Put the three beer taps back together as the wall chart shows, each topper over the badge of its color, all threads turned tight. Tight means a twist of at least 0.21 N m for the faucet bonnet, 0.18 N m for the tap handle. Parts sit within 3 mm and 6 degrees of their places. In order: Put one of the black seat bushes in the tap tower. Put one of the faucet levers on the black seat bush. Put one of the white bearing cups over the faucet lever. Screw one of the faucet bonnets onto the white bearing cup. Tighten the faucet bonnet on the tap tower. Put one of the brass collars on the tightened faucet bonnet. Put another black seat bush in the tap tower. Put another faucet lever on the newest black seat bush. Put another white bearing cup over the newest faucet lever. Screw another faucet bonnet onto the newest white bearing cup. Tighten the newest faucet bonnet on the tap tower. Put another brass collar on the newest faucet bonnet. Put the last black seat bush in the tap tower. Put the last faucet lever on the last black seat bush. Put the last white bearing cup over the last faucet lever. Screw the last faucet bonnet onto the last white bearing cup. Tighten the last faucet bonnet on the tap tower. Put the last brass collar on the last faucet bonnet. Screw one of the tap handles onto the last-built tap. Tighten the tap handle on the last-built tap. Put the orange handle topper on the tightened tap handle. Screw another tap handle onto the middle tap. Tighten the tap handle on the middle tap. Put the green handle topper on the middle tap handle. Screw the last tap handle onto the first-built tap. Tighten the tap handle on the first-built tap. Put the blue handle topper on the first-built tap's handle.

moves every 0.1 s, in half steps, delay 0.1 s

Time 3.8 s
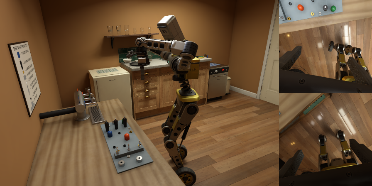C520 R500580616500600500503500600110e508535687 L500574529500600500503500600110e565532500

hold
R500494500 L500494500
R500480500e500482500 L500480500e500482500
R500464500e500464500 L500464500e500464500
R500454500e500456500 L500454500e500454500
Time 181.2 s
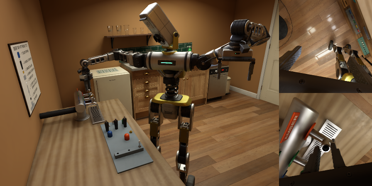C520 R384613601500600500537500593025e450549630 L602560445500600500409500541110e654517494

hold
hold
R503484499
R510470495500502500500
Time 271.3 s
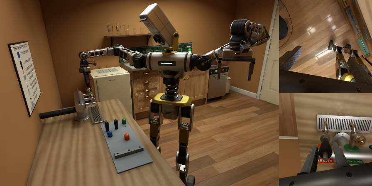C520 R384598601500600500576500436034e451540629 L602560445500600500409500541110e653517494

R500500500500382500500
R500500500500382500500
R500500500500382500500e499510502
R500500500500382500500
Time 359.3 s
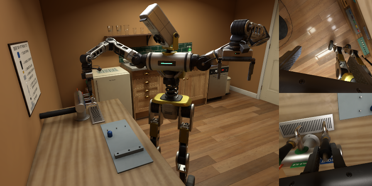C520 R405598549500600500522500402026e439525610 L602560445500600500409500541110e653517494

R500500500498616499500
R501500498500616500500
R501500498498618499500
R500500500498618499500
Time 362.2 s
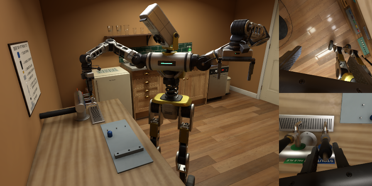C520 R405598549500600500575500434034e438528611 L602560445500600500409500541110e653517494

R500500500500382500500
R500500500500382500500
R500500500500384500500
R500500500500384500500
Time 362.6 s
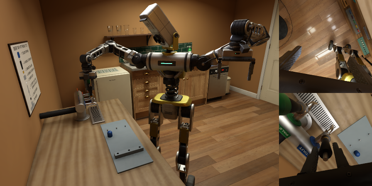C520 R405598549500600500599500517034e438531612 L602560445500600500409500541110e653517494

R500500500500382500500
R500500500500382500500e496520505
R500500500500382500500
R500500500500382500500
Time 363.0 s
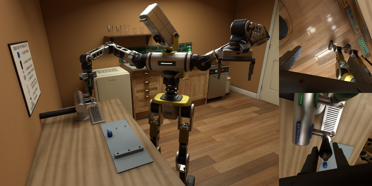C520 R405598549500600500549500587034e437534613 L602560445500600500409500541110e653517494

R500500500500392500500
R500500500500432500500
hold
hold
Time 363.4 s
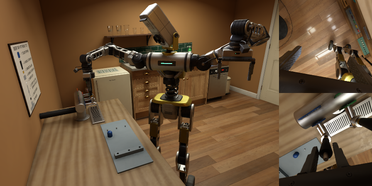C520 R405598549500600500487500599034e437535613 L602560445500600500409500541110e653517494

hold
R500500500500500500466
hold
hold
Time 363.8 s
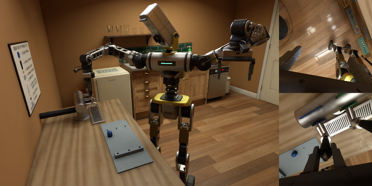C520 R405598549500600500487500599026e437535613 L602560445500600500409500541110e653517494

hold
R500500500500526500500
R500500500500574500500
R500500500500606500500
R500500500500616500500
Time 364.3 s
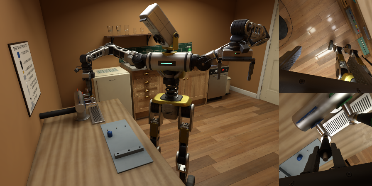C520 R405598549500600500524500597026e438534613 L602560445500600500409500541110e653517494

R500500500500618500500
R500500500500618500500e501496498
R500500500500618500500
R500500500501618498500
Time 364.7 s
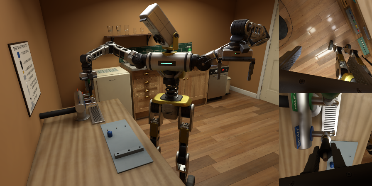C520 R405598549500600500585500553026e438532613 L602560445500600500409500541110e653517494

R500500500501618498500
R501500498500618500500
R501500498500618500500
R500500500501618498500
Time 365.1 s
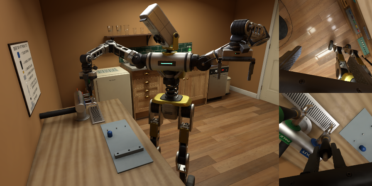C520 R405598549499600500590501456026e439528611 L602560445500600500409500541110e653517494

R500500500500618500500
R501500498500616500500e501490496
R500500500498616499500
R500500500498618499500
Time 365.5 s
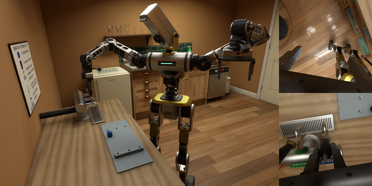C520 R405598549500600500523500403026e439525610 L602559445500600500409500541110e653517494

R501500498500618500500
R501500498500618500500
R500500500498618499500
R500500500500618500500
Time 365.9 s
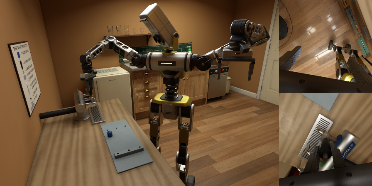C520 R405599549500600500438500422026e440520607 L602560445500600500409500541110e653517494

R500500500500618500500
R500500500500618500500e506476483
R500500500500590500500
R500500500500542500500
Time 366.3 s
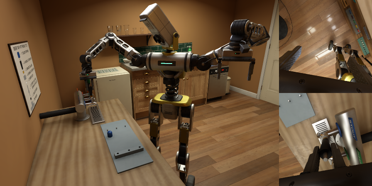C520 R405599549500600500400500497026e442514604 L602560445500600500409500541110e653517494

hold
hold
R500500500500500500510
R500500500500500500507
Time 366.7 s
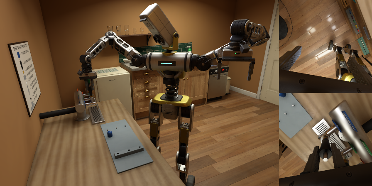C520 R405599549500600500400500507026e442514604 L602560445500600500409500541110e653517494

hold
hold
R500500500500492500500
R500500500500452500500
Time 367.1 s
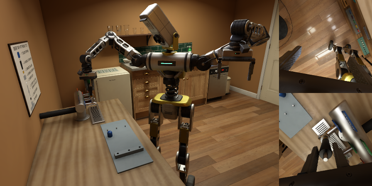C520 R405599549500600500400500506033e442514604 L602560445500600500409500541110e653517494

R500500500500408500500
R500500500500390500500
R500502500499386502500
R500500500499386502500
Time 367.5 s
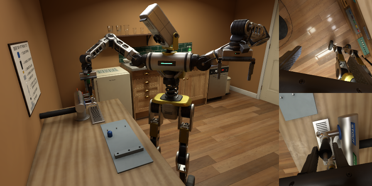C520 R405599549500600500418500443033e440519607 L602560445500600500409500541110e653517494

R500500500500386500500
R500500500502386501500
R500500500500386500500
R500500500500386500500
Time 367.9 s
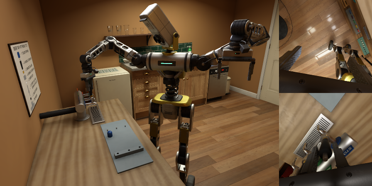C520 R405599549500600500491500400033e439524610 L602560445500600500409500541110e653517494

R500500500500386500500
R500500500500384500500
R500500500500384500500e497522509
R500500500500386500500
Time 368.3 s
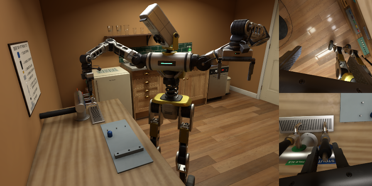C520 R405599549500600500571500429033e438528611 L602560445500600500409500541110e653517494

R500500500500386500500
R499500502500386500500
R500500500500386500500
R500500500500386500500
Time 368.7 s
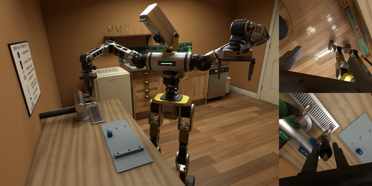C520 R405599549500600500600500508033e438531612 L602560445500600500409500541110e653517494

R500500500500386500500
R500500500500386500500
R500500500500384500500
R500500500500384500500
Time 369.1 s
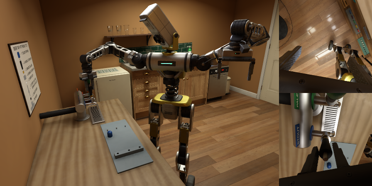C520 R405599549500600500558500582033e438533613 L602560445500600500409500541110e653517494

R500500500500394500500
R500500500500434500500
hold
hold
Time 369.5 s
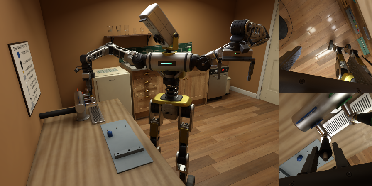C520 R405599549500600500499500600033e437534613 L602560445500600500409500541110e653517494

R500500500500500500500
hold
hold
R500500500500500500467
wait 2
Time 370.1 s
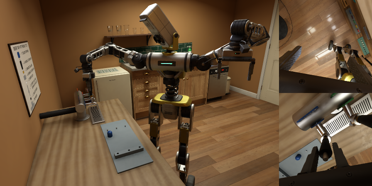C520 R405599549500600500499500600026e437534613 L602560445500600500409500541110e653517494

hold
R500500500500508500500e497508501
R500500500500548500500
R500502500500590500500
